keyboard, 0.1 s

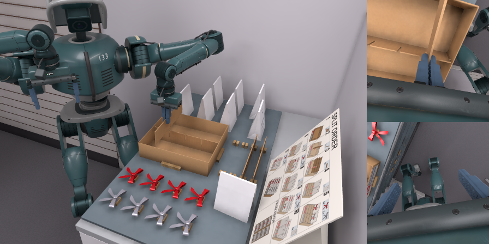R -396 472 820, 0 100 0, -93 0 -37, 110. L -58 635 967, 0 100 0, -92 0 39, 2. Base. Camera 778, 1 55 83, 100 -1 0

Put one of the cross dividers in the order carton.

L> f2 x2
